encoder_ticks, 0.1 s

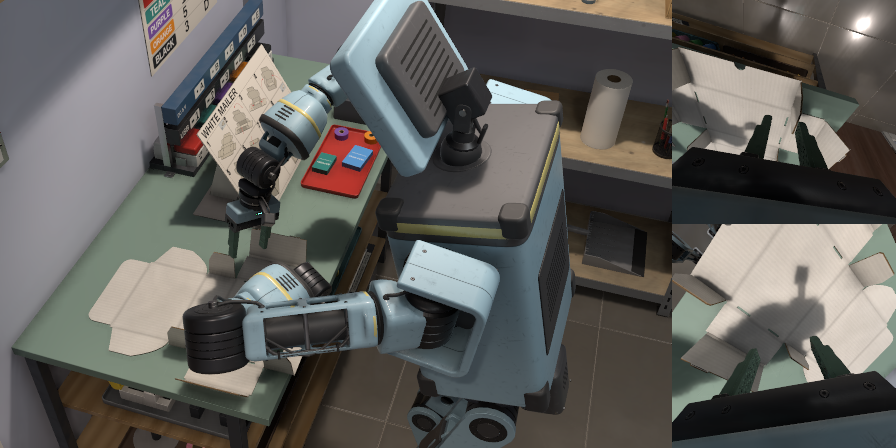R joints 112 19 -118 90 -83 52 -80, 502 -48 128, 9 19 -98, 52 83 21, 70. L joints 110 36 -127 136 -133 65 -63, 337 145 99, 31 -7 -95, -7 99 -10, 34. Torso joints 490. Base. Camera -147 1141 1447, 25 -69 -68, -94 -35 1
3320,2264,704,3074,1103,2642,1141,70,3300,2462,602,3599,536,2791,1333,34,490,0,0,2048

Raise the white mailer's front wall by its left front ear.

3326,2268,702,3084,1104,2647,1163,70,3288,2458,605,3611,525,2821,1348,34,490,0,0,2048
